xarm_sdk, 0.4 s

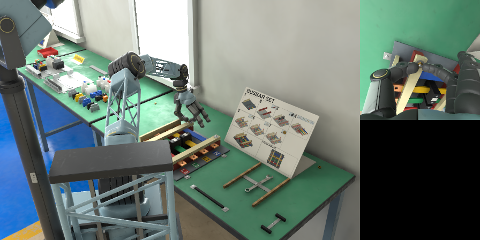R 841 -323 71, -12 -16 -98, -60 -77 20, 6, tips 0 -15 158, 30 99 175, 0 15 161, -30 94 176. Base. Camera -882 -93 1066, 86 -9 -49, -13 -99 -4
arm.set_servo_cartesian([841.1, -322.8, 70.8, 168.3, -0.1, -37.9])
arm.set_gripper_position(36)
arm.move_thumb(0.0, -15.2, 158.0)
arm.move_index(30.3, 99.2, 175.0)
arm.move_middle(0.0, 14.5, 161.5)
arm.move_ring(-30.3, 94.4, 176.1)
base.move(0.0, 0.0, 0.0)

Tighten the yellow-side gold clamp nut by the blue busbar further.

arm.set_servo_cartesian([840.8, -322.7, 68.7, 168.1, 0.3, -52.2])
arm.set_gripper_position(0)
arm.move_thumb(0.0, -3.1, 150.8)
arm.move_index(30.3, 99.0, 175.1)
arm.move_middle(0.0, -11.1, 142.5)
arm.move_ring(-30.3, 95.3, 176.0)
base.move(0.1, 0.0, 0.0)
